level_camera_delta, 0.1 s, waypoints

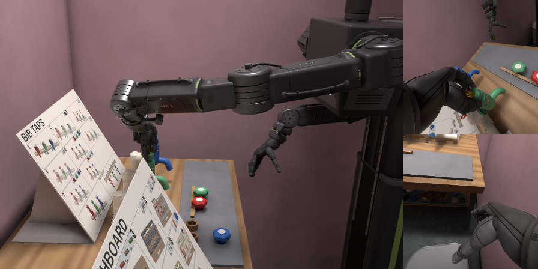R 231 595 1329, 8 84 -53, -88 31 36, 81, tips 13 -10 103, 18 89 104, 3 90 105, -11 90 102, -24 88 86. L -133 428 1052, 0 100 0, -23 0 -97, 24, tips 15 -20 104, 21 -56 106, 5 -56 105, -8 -36 47, -18 -35 43. Camera 570, 1 33 94, 100 -3 0

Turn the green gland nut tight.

R500500500500500500500 L499500501500484500502t501502500i500498500m500499500r500500500l500501501
